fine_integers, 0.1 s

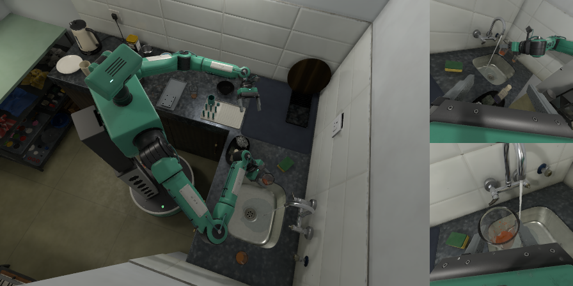R 517 -551 1087, 41 -71 -57, -87 -49 -1, 59. L 648 -172 1174, -32 -88 -35, -93 22 30, 110. Base. Camera 80 -659 2223, 24 35 -91, 86 -51 4
51700,-55134,108679,21025,-12295,11073,5942,64848,-17218,117446,13805,-14116,6007,11000,0,0,0

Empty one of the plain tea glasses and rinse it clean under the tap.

51699,-55113,108712,21017,-12296,11072,4956,64846,-17207,117449,13803,-14109,6011,11000,0,0,0
